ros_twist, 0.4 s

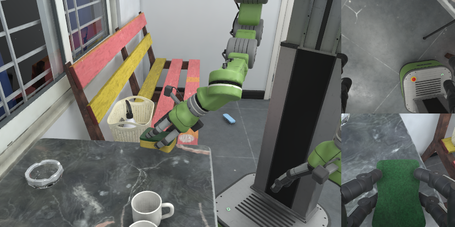R 542 -139 830, 34 -62 -71, -88 -48 0, 40, tips 18 -28 146, 18 28 146, -18 28 147, -18 -28 147. L 501 288 853, 9 -12 -99, -13 -99 11, 126, tips 18 74 147, 18 -74 147, -18 -74 147, -18 74 147. Camera 944 390 1257, -57 -67 -47, -76 65 0

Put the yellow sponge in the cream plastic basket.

right_twist: {linear: {x: -0.013, y: -0.066, z: -0.002}, angular: {x: 0.00, y: 0.00, z: -0.17}}
right_gripper: {position: 0.040}
right_thumb: {thumb_x: 0.000, thumb_y: 0.000, thumb_z: 0.000}
right_index: {index_x: 0.000, index_y: 0.000, index_z: 0.000}
right_middle: {middle_x: 0.000, middle_y: 0.000, middle_z: 0.000}
right_ring: {ring_x: 0.000, ring_y: 0.000, ring_z: 0.000}
left_twist: {linear: {x: 0.000, y: 0.000, z: 0.000}, angular: {x: 0.00, y: 0.00, z: 0.00}}
left_gripper: {position: 0.126}
left_thumb: {thumb_x: 0.000, thumb_y: 0.000, thumb_z: 0.000}
left_index: {index_x: 0.000, index_y: 0.000, index_z: 0.000}
left_middle: {middle_x: 0.000, middle_y: 0.000, middle_z: 0.000}
left_ring: {ring_x: 0.000, ring_y: 0.000, ring_z: 0.000}
